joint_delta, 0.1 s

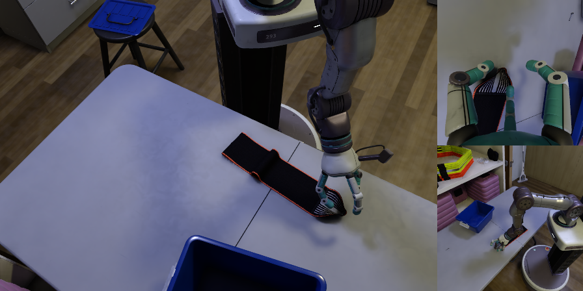R joints -4 66 119 -45 60, 502 34 54, 64 5 -76, 44 -84 32, 55, tips 0 -35 123, 30 17 123, -30 17 123. Torso joints 656. Camera 748 -248 799, -53 6 -85, 24 97 -8

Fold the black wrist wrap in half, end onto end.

R503510489500500501t500500500i500501500m500501500
